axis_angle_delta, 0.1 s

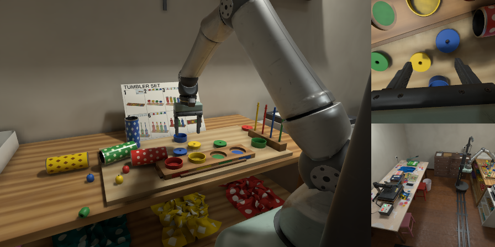R 574 48 109, 0 0 -100, 20 98 0, 81. Base. Camera -148 396 419, 86 -40 -33, -42 -91 1

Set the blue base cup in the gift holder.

position: 5.0 -0.6 0.5; rotation: 0.00 0.00 1.00 5.0
